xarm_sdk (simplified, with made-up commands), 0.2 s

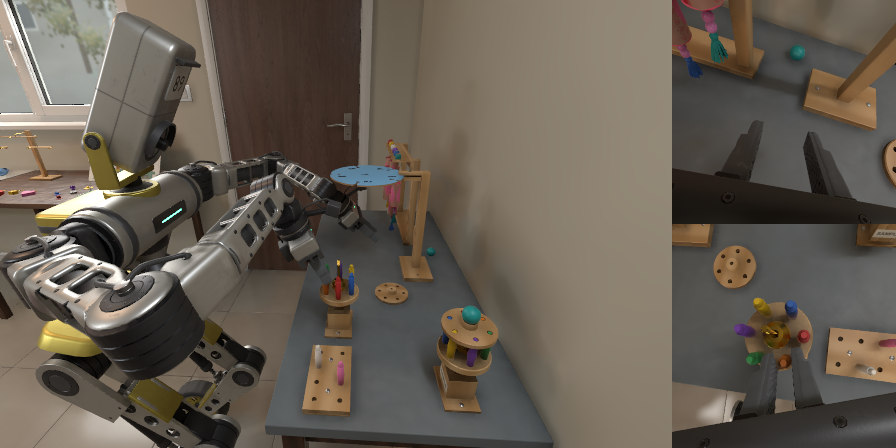R 449 -46 145, 40 15 -90, 35 -94 0, 16. L 558 289 78, 72 9 -69, 13 -99 0, 42. Base. Camera 527 -586 513, -9 90 -42, 100 9 -1
right.set_servo_cartesian([449.1, -45.9, 145.5, -180.0, -25.2, 20.4])
right.set_gripper_position(124)
left.set_servo_cartesian([558.4, 288.7, 77.8, -179.9, -46.2, 7.3])
left.set_gripper_position(327)
base.move(0.0, 0.0, 0.0)

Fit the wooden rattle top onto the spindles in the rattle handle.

right.set_servo_cartesian([448.7, -35.6, 179.2, -180.2, -25.6, 19.2])
left.set_servo_cartesian([558.4, 288.7, 77.8, -179.8, -46.3, 7.4])
base.move(-0.2, 0.0, 0.0)
